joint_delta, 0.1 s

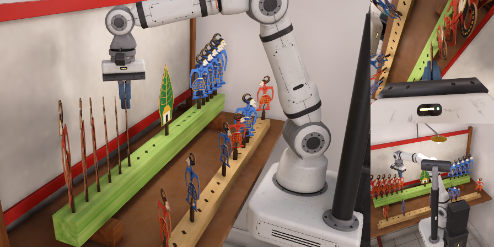R joints -30 17 86 0 77 -97, 509 265 1121, -1 0 -100, 79 61 0, 2. Torso joints 447. Base. Camera -90 1073 1468, 42 -82 -38, -89 -46 0

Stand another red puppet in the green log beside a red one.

R500501507500491500498
